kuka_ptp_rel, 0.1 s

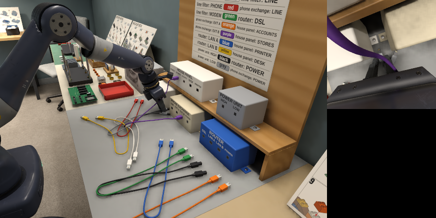R joints -15 51 65 -9 43 22, 677 144 18, 37 -1 -93, -2 -100 0, 22. Torso joints 372. Base. Camera 299 -643 486, 39 79 -48, 90 -44 1

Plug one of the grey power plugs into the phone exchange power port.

GRIP(0.0)
